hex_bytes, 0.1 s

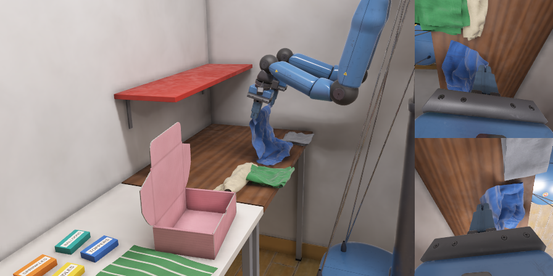R 285 424 1829, -25 96 11, 87 28 -41, 3. L 179 424 1598, -25 96 12, -87 -28 40, 3. Base. Camera 642, -1 31 95, 100 5 0

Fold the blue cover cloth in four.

8067D58447E08007FFF727FF82884B80B800801FA2800800800
